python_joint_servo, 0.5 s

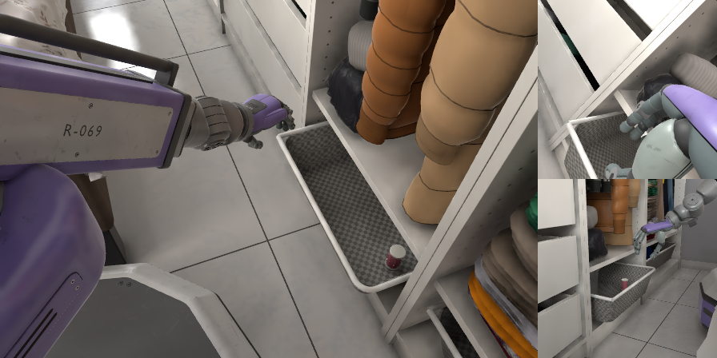R joints 7 47 12 45 9 -43, 569 -69 269, 27 -11 -96, 94 -19 29, 40, tips 15 20 122, 21 75 123, 4 75 123, -12 75 120, -28 78 107. Torso joints 375. Camera 1 -331 921, 56 25 -79, 41 -91 0
arm.servo_j([0.114, 0.819, 0.012, 0.779, 0.160, -0.753])
arm.gripper.move(0.040)
arm.move_thumb(0.015, 0.020, 0.122)
arm.move_index(0.021, 0.075, 0.123)
arm.move_middle(0.004, 0.075, 0.123)
arm.move_ring(-0.012, 0.075, 0.120)
arm.move_little(-0.028, 0.078, 0.107)
torso.move(0.375)

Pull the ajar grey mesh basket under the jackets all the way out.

arm.servo_j([0.080, 0.859, 0.018, 1.776, 0.459, -1.613])
arm.move_middle(0.004, 0.074, 0.123)
arm.move_little(-0.028, 0.078, 0.108)
